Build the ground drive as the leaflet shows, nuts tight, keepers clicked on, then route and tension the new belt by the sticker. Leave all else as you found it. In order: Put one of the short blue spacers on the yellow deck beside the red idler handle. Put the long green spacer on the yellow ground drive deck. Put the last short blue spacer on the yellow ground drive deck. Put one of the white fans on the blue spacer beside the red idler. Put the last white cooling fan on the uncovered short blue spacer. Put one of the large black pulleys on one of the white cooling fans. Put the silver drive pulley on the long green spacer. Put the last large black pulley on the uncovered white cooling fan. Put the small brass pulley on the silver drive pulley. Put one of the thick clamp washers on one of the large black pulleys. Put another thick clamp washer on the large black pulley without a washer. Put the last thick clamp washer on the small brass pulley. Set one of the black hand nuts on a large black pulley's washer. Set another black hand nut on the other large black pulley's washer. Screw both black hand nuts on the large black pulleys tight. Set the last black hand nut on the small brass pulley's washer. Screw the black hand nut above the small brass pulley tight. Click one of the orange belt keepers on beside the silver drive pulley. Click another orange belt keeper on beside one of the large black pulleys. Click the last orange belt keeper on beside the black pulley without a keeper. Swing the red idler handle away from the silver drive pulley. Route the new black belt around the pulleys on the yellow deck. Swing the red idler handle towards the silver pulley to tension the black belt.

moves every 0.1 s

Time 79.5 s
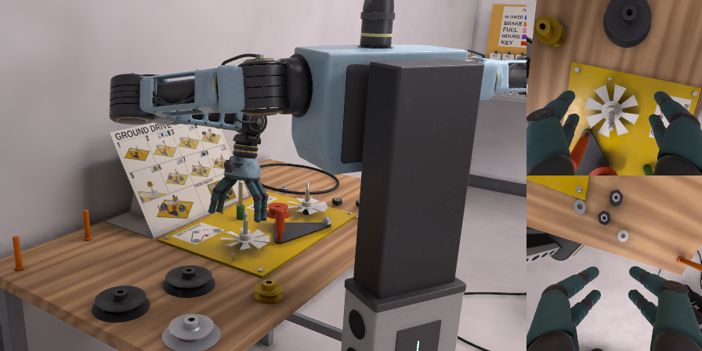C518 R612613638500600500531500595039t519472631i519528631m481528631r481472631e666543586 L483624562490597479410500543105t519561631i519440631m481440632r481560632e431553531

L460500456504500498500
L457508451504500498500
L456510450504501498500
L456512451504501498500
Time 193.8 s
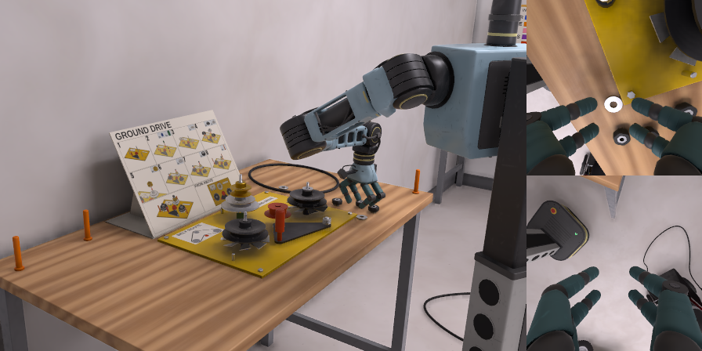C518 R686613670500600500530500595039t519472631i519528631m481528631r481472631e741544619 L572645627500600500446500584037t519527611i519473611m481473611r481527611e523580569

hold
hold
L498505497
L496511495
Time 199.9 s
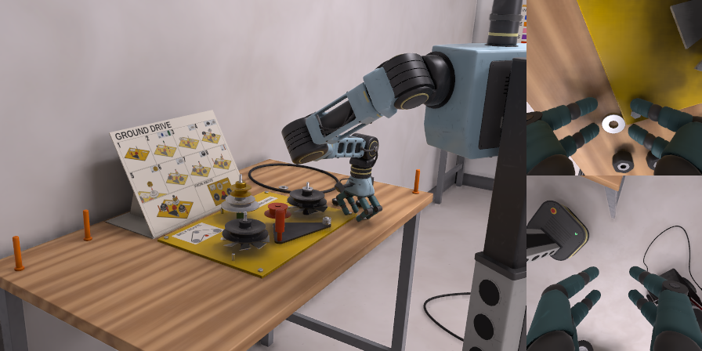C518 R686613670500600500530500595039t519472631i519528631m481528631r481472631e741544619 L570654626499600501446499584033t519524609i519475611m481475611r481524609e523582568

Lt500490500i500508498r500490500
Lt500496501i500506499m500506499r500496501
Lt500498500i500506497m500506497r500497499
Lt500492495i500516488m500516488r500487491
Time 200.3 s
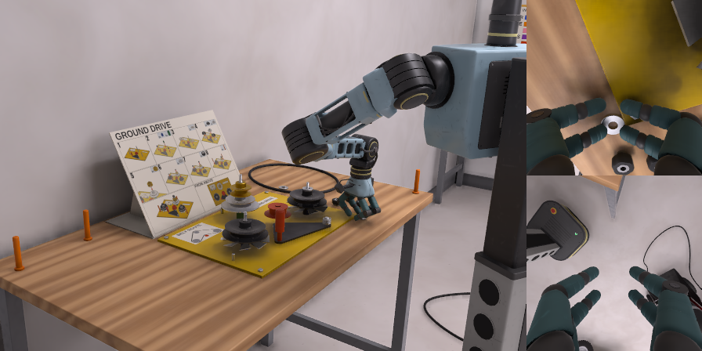C518 R686613670500600500530500595039t519472631i519528631m481528631r481472631e741544619 L571655626499600501446499584013t519514606i519484609m481485609r481514607e524582568

Lt500487490i500522479m500522480r500480482
Lt500488492i500518485m500517485r500483486
Lt500507505i500491508m500491507r500508507
Li500489510m500490509
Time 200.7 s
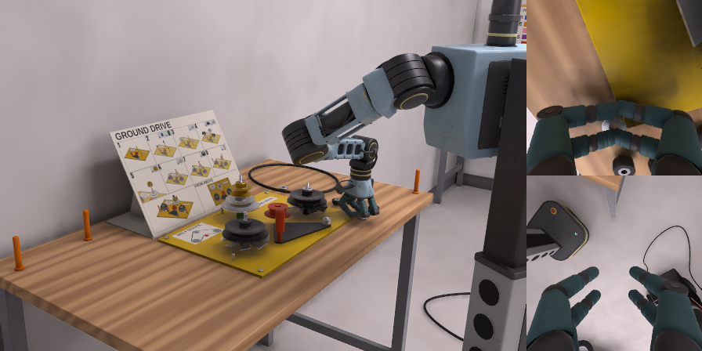C518 R686613670500600500530500595039t519472631i519528631m481528631r481472631e741544619 L571656626500600500446500584000t519507604i519496601m481495602r481506602e524582568

Lm500491507
Lt500508505
Lt500508506
L499500500500500500500t500508507m500498502r500502502
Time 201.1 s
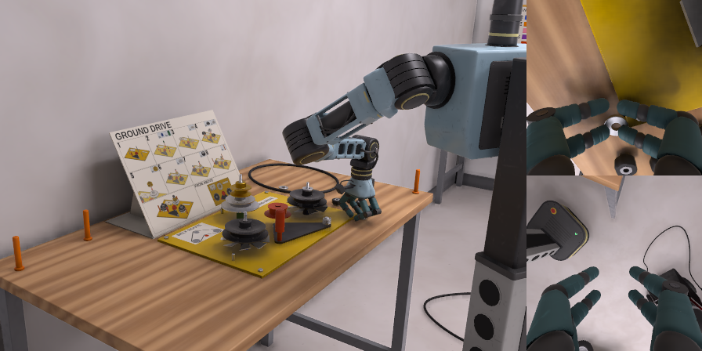C518 R687613670500600500530500595039t519472631i519528631m481528631r481472631e741544619 L571655625500600500446500584007t519510605i519487609m481487608r481512608e524582568

Lt500508507r500502502
Lt500509507
Lr500501500
Lt500508506
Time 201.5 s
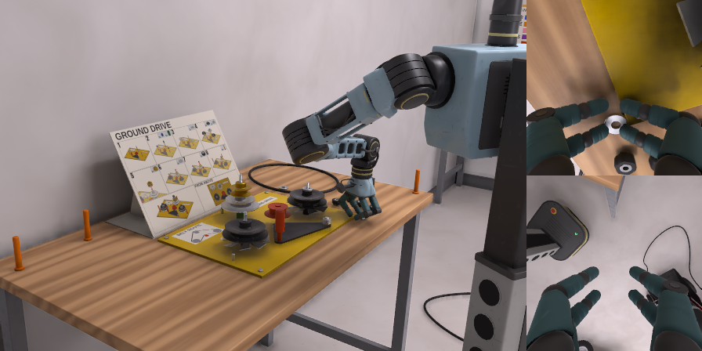C518 R686613670500600500530500595039t519472631i519528631m481528631r481472631e741544619 L571655625499600500446499584011t519514608i519486609m481486610r481514609e524582568

L499501499t500508506
L498494499
L497483499t500507506
L494467497
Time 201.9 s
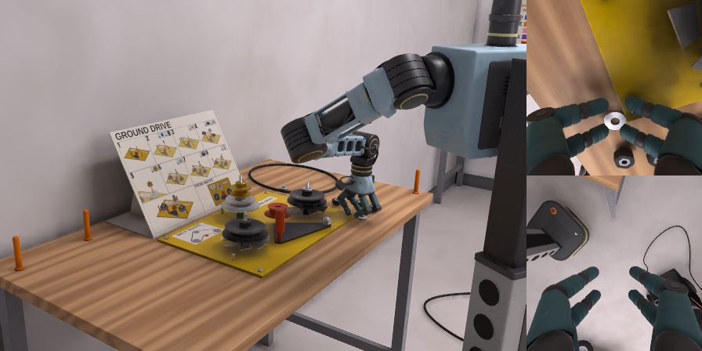C518 R686613670500600500530500595039t519472631i519528631m481528631r481472631e741544619 L571653625499600500446500584017t519520613i519486609m481486610r481514609e523581568

L490452492t500497499
L481446485t500494496
L470448478t500494496
L459459470499500499500t500497497
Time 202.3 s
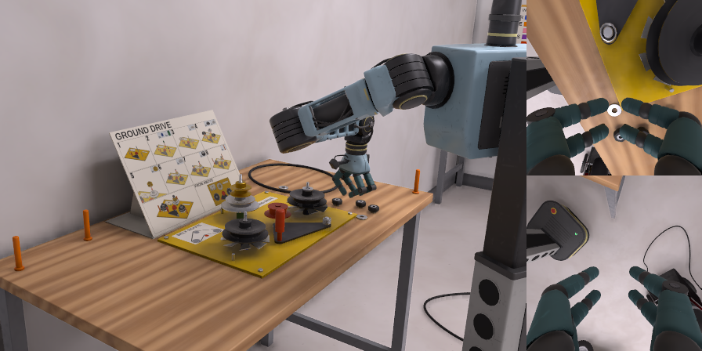C518 R686613670500600500530500595039t519472631i519528631m481528631r481472631e741544619 L563634621500600501446499584012t519515610i519486609m481486610r481515609e516574563

L451471465
L446482462
L444489460
L444493459
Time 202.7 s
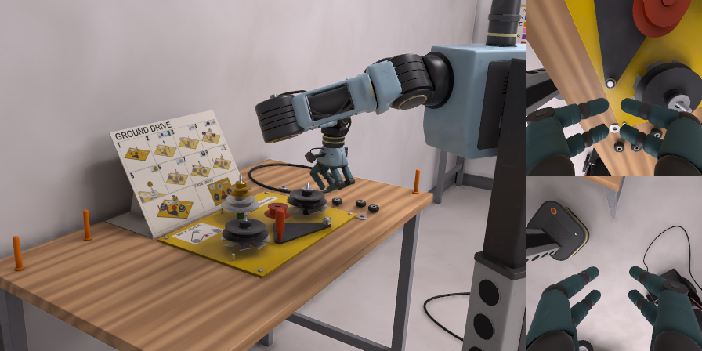C518 R686613670500600500530500595039t519472631i519528631m481528631r481472631e741544619 L545628609501600500446500584012t519514609i519486609m481486610r481515609e507564545

L444494459
L444494460
L444493460
L444494460
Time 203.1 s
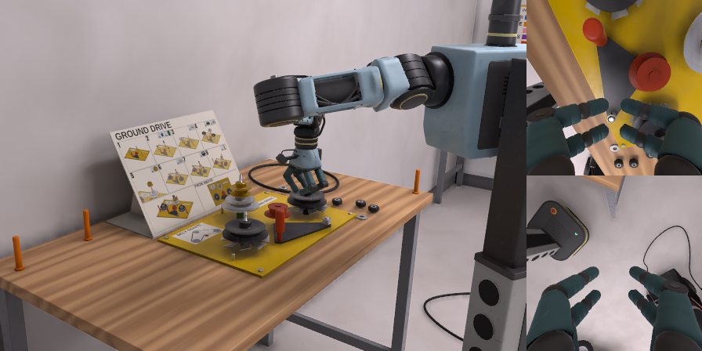C518 R686613670500600500530500595039t519472631i519528631m481528631r481472631e741544619 L525626595501600500446501584012t519514609i519486609m481486610r481515609e505552526

L444494460
L444494460500501501500
L444494460
L445494460
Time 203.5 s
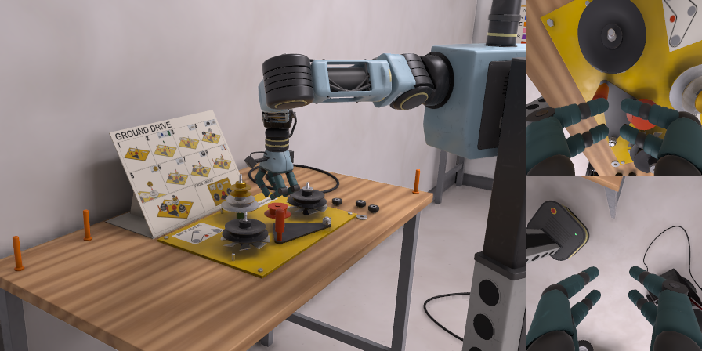C518 R686613670500600500530500595039t519472631i519528631m481528631r481472631e741544619 L506624582501600500446500584012t519514609i519486609m481486610r481515609e509540513

L445494460500500500500e512482479
L447496461
L451499465
L466507475
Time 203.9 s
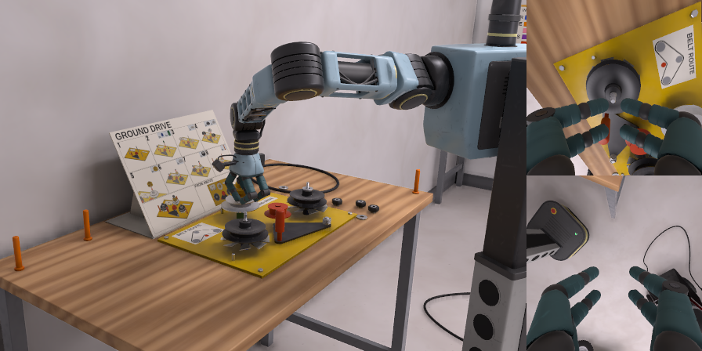C518 R686613670500600500530500595039t519472631i519528631m481528631r481472631e741544619 L488623570501600500446500584012t519514609i519486609m481486610r481515609e512534507

L481513485
L493512493
hold
L500502499
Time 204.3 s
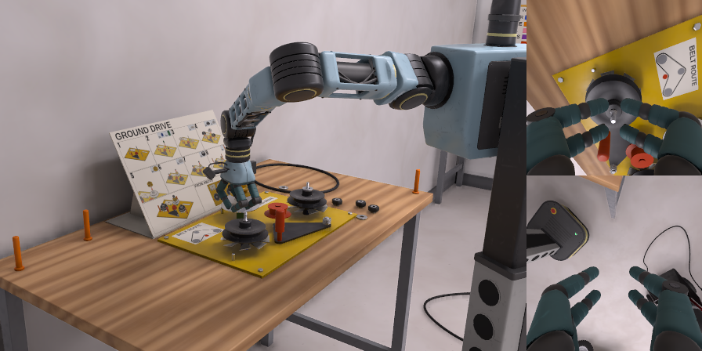C518 R686613670500600500530500595039t519472631i519528631m481528631r481472631e741544619 L484627568501600500446501584012t519514609i519486609m481486610r481515609e512534507

hold
hold
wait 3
L502499500
hold
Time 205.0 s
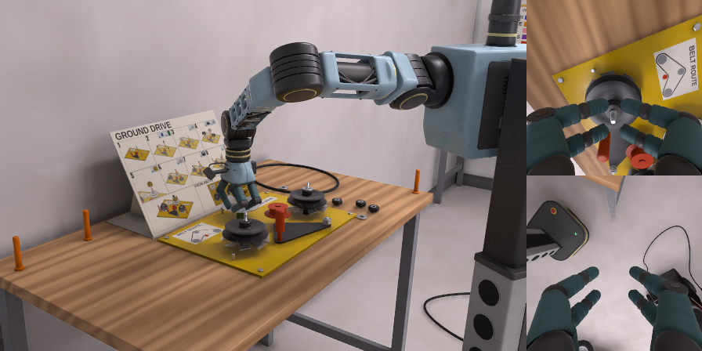C518 R686613670500600500530500595039t519472631i519528631m481528631r481472631e741544619 L484627568501600500446500584012t519514609i519486609m481486610r481515609e512535507

hold
hold
L502492500t500507500i500493500m500493500r500507500
L505485502t500512502i500487502m500487502r500512502
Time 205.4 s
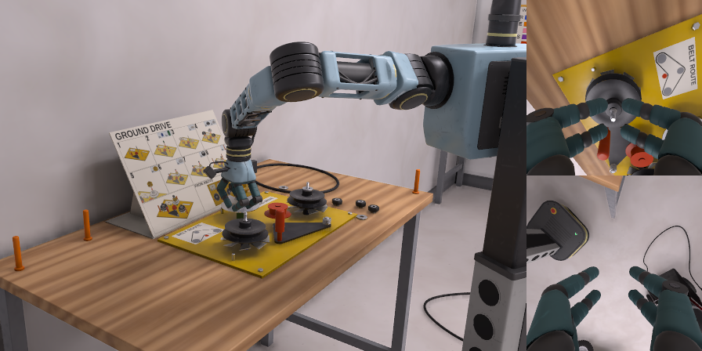C518 R686613670500600500530500595039t519472631i519528631m481528631r481472631e741544619 L485626568501600500446500584018t519518610i519483609m481483610r481517609e512534507

L518484511t500511502
L532488521
L544496530
L551502535m500499500
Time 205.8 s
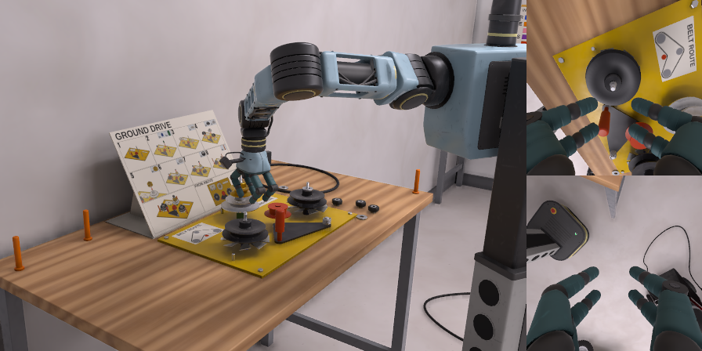C518 R686613670500600500530500595039t519472631i519528631m481528631r481472631e741544619 L496622575500600500446500584037t519527611i519474611m481473611r481526611e512534507

L553505536r500501500
L554506537
L554507536
L554507536
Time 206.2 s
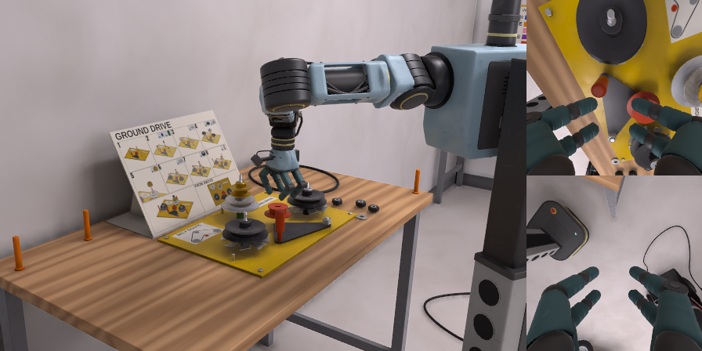C518 R686613670500600500530500595039t519472631i519528631m481528631r481472631e741544619 L514625588500600500446501584037t519527611i519473611m481473611r481527611e508542515

L554507536
L554506537
L554506537e495534547
L554506537e499533551
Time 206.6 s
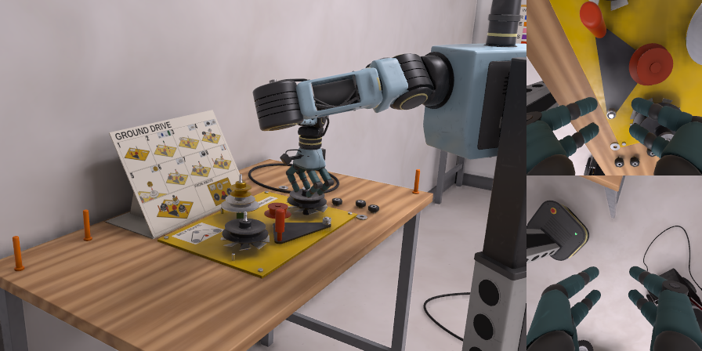C518 R686613670500600500530500595039t519472631i519528631m481528631r481472631e741544619 L533627601501600500446501584037t519527611i519473611m481473611r481527611e505554529

L554507536
L554507536
L554507536501500500500
L554506537
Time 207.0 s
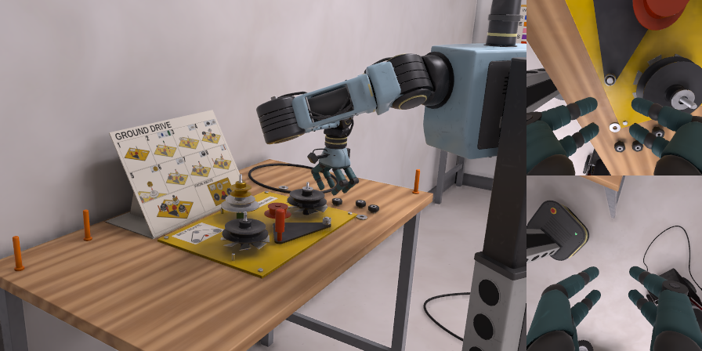C518 R686613670500600500530500595039t519472631i519528631m481528631r481472631e741544619 L552630613500600500446500584037t519527611i519473611m481473611r481527611e508565548

L554508536
L552512535
L544523529
L534533522
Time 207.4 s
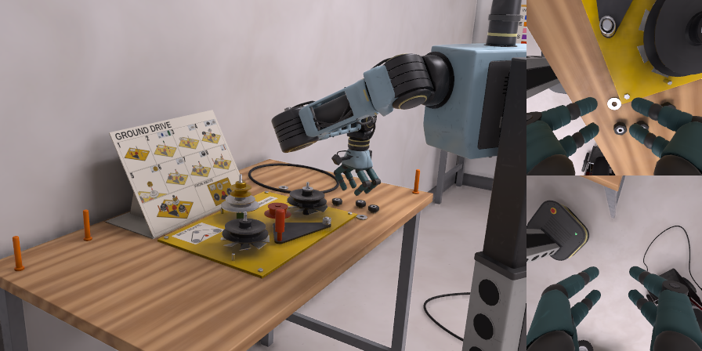C518 R686613670500600500530500595039t519472631i519528631m481528631r481472631e741544619 L567634624500600499446500584037t519527611i519473611m481473611r481527611e517575566

L520535512
L509529505
L502518500501500500500
hold
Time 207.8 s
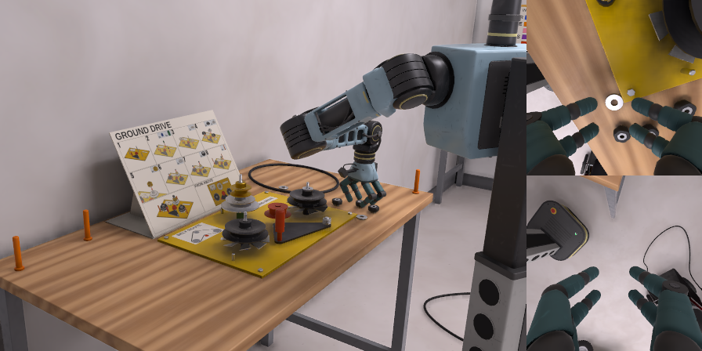C518 R686613670500600500530500595039t519472631i519528631m481528631r481472631e741544619 L573644627500600500446500584037t519527611i519473611m481473611r481527611e523579570

hold
hold
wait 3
L498500499
hold
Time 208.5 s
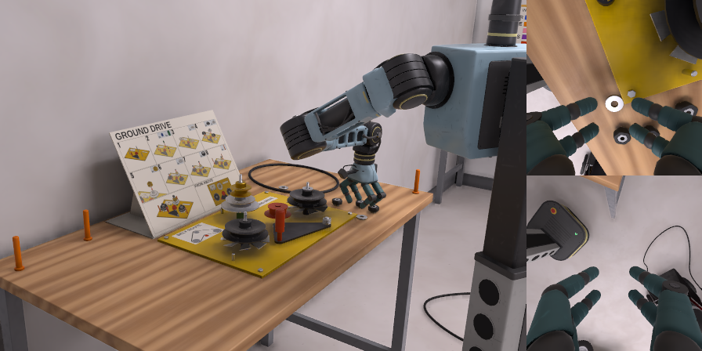C518 R686613670500600500530500595039t519472631i519528631m481528631r481472631e741544619 L572645627500600500446500584037t519527611i519473611m481473611r481527611e523580569

hold
hold
L497505497
L495511495
L493520494
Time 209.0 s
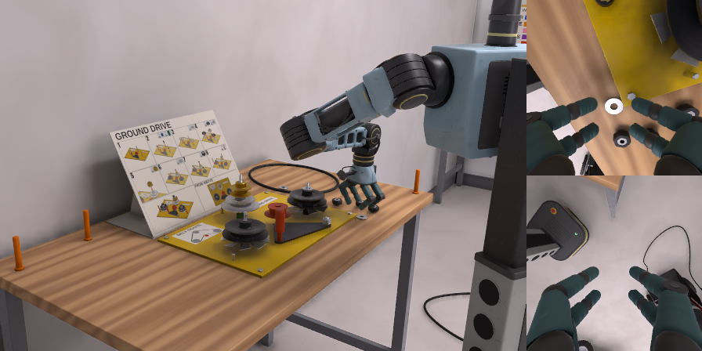C518 R686613670500600500530500595039t519472631i519528631m481528631r481472631e741544619 L572646627500600500446500584037t519527611i519473611m481473611r481527611e523580569

L494525494
L496525496
L498521497
L499513498
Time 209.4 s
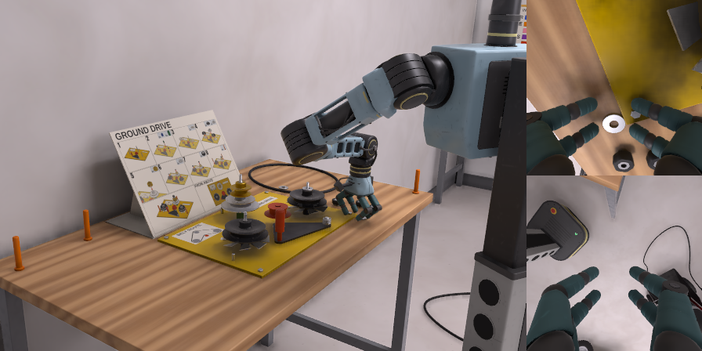C518 R686613670500600500530500595039t519472631i519528631m481528631r481472631e741544619 L570654626500600500446500584036t519526610i519473611m481473611r481526610e523582567

Lt500497499i500504498m500503498r500496499
L500509497t500489500i500510498m500509498r500489500
Lt500489500m500510498r500489500
Lt500496501i500506499m500509499r500496501
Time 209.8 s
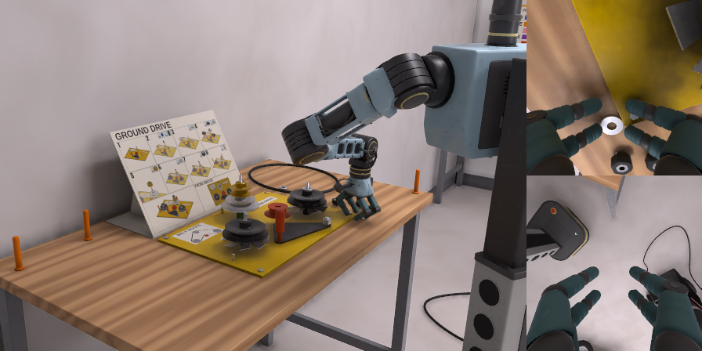C518 R686613670500600500530500595039t519472631i519528631m481528631r481472631e741544619 L570655626499600501446498584020t519517608i519480610m481479610r481518608e523582567

Lt500497501i500506499m500506499r500496501
Lt500498500i500506497m500505497r500496499
Lt500491494i500516488m500514488r500486491
Lt500486490i500522479m500521479r500480482
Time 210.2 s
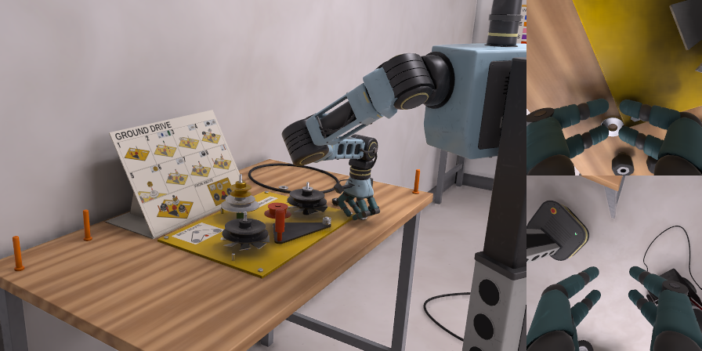C518 R686613670500600500530500595039t519472631i519528631m481528631r481472631e741544619 L570655626499600501446499584007t519512606i519489606m481488606r481511605e524582567

Lt500487491i500518484m500518484r500483485
Lt500507505i500490509m500492508r500509508
Lt500507505m500491509
Lt500507505
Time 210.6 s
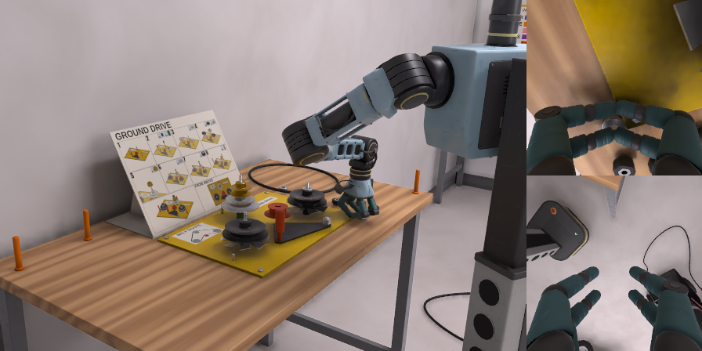C518 R686613670500600500530500595039t519472631i519528631m481528631r481472631e741544619 L570655625499600500446500584001t519509605i519492605m481491606r481509606e524583567

Lt500507505
Lt500507506
L499500500500500500500t500508506m500497502
Lt500509507r500503502
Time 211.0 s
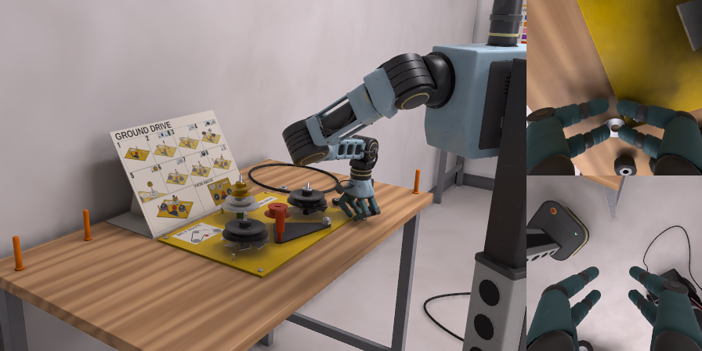C518 R687613670500600500530500595039t519472631i519528631m481528631r481472631e741544619 L570655625499600500446499584008t519510606i519486609m481487608r481512608e524583567

Lt500509507m500497502r500503502
Lt500508507m500499501
Lt500508507
L499500499m500501500
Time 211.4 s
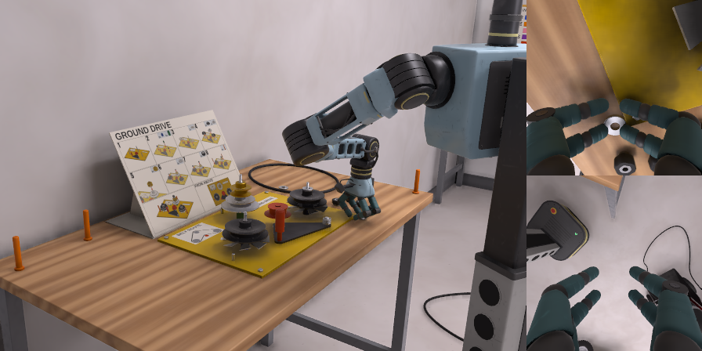C518 R686613670500600500530500595039t519472631i519528631m481528631r481472631e741544619 L570655625499600500446499584011t519513608i519486609m481485610r481514609e524582567

L498493500t500508506r500500501
L497481499r500499500
L494463496
L488450491499500499500t500497498r500499499
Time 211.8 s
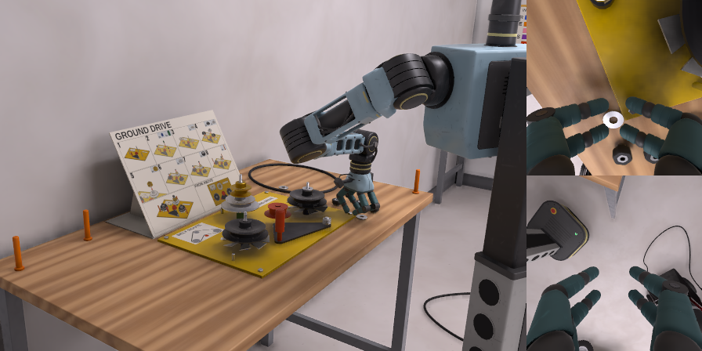C518 R686613670500600500530500595039t519472631i519528631m481528631r481472631e741544619 L569649625499600500446499584018t519521614i519486609m481486609r481515610e522580567

L479445483t500494496
L468451476t500494496
L458461469
L450473465
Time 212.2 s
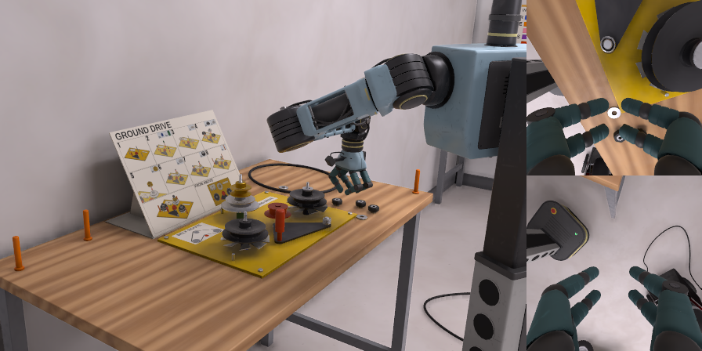C518 R686613670500600500530500595039t519472631i519528631m481528631r481472631e741544619 L560632619500600500446500584012t519515610i519486609m481486609r481514609e513572558

L446483461t500499499
L445490459
L445493459
L445494459500500500500
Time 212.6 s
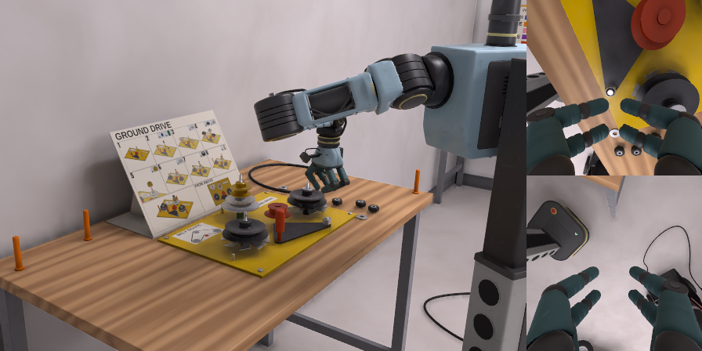C518 R686613670500600500530500595039t519472631i519528631m481528631r481472631e741544619 L544628608500600500446500584011t519514609i519486609m481486609r481514609e506561539

L444493460
L444494460
L444494460
L445494460
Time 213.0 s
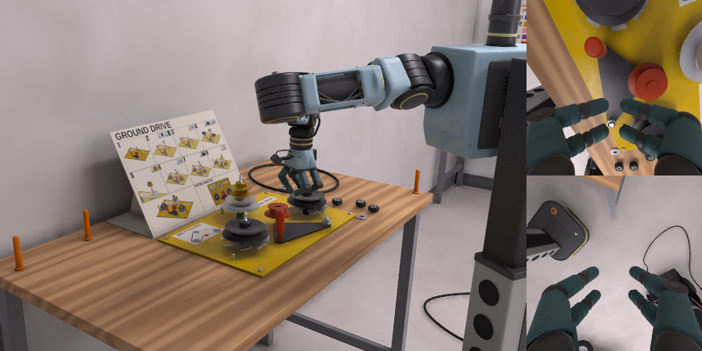C518 R686613670500600500530500595039t519472631i519528631m481528631r481472631e741544619 L522626593501600500446500584011t519514609i519486609m481486609r481514609e506548521

L445494460
L445494460
L445494459500500500500
L445494460e512481480
